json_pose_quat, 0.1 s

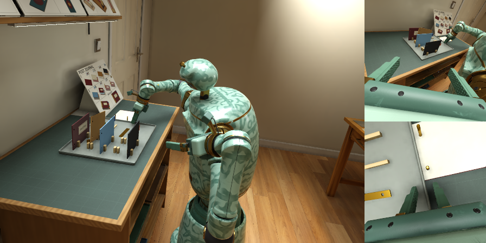R 410 -401 25, 29 -10 -95, -34 -94 0, 35. L 301 307 245, 46 -83 -32, -87 -49 1, 110. Base. Camera 519 1095 632, -23 -90 -37, -97 21 11
{"right": {"position": [0.410, -0.401, 0.025], "rotation": [0.025, 0.973, -0.170, 0.152], "gripper": 0.035}, "left": {"position": [0.301, 0.307, 0.245], "rotation": [0.299, 0.702, -0.407, 0.502], "gripper": 0.110}, "base": [0.000, 0.000, 0.000]}

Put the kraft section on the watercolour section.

{"right": {"position": [0.410, -0.400, 0.020]}}
